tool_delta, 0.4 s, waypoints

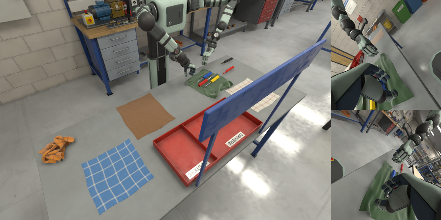R 160 699 1035, 0 100 0, 80 0 60, 26, tips 13 20 105, 18 59 105, 4 59 106, -11 59 102. L 304 696 1194, 0 100 0, 60 0 80, 30, tips 13 -18 105, 17 -60 105, 4 -61 105, -11 -61 102. Base. Camera 770, -1 72 69, 100 1 0

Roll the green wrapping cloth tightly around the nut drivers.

R504494500500500494501t500500500i500500500m500500500r500500500 L506493502500500506499t500500500i500499500m500500500r500501500 B500500500
